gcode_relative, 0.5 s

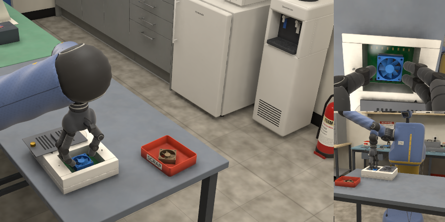R 625 -221 75, -1 0 -100, -100 4 1, 56, tips 0 -40 177, 15 39 178, -15 39 178. Camera 14 -1387 1020, 55 66 -51, 79 -62 5

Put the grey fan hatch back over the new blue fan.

G91 G1 X0.1 Y-0.2 Z38.2 A0.0 B0.0 C0.0 S56.8
